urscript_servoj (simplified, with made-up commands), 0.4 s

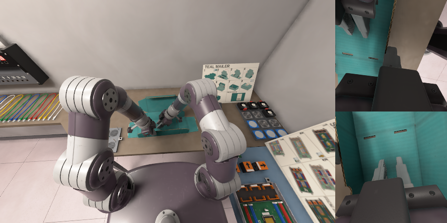R joints -13 28 33 94 63 37 -135, 424 19 870, -2 55 -84, 100 3 0, 24. L joints -15 13 22 123 43 23 -113, 343 52 909, 1 -28 -96, -100 -5 0, 0. Torso joints 674. Base. Head -5 52. Camera 14 -7 1543, 61 -5 -79, -9 -100 0
right: servoj([-0.2296, 0.4851, 0.5688, 1.6365, 1.1079, 0.6429, -2.3480])
right: rq_move(190)
left: servoj([-0.2591, 0.2351, 0.3767, 2.1476, 0.7557, 0.3967, -1.9677])
left: rq_move(255)
set_torso([0.674])
set_base([0.000, 0.000, 0.0000])
set_head([-0.0858, 0.9067])

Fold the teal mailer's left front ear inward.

right: servoj([-0.2359, 0.5055, 0.5787, 1.6256, 1.1180, 0.6330, -2.3563])
right: rq_move(187)
left: servoj([-0.1693, 0.0615, 0.5644, 2.2562, 1.1047, 0.3379, -2.2669])
